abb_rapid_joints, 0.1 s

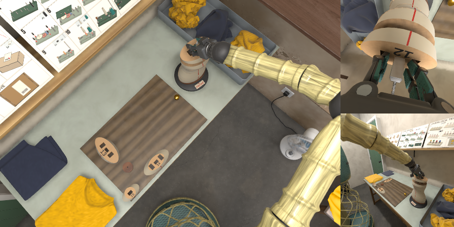R joints 122 56 33 95 78 23 -141, 895 -457 333, 66 12 -74, -18 98 0, 47. Torso joints 822. Base. Camera 375 -90 1452, 24 -11 -97, -43 -90 -1
MoveAbsJ [122.5,55.8,33.3,95.5,78.2,22.5,-141.1], vmax, fine, tool0;
g_MoveTo 46.8;
Set_torso [822.4];
Set_base [0.0,0.0,0.0];

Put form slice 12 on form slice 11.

MoveAbsJ [120.3,55.4,33.2,95.1,74.6,20.9,-137.8], vmax, fine, tool0;
g_MoveTo 37.5;
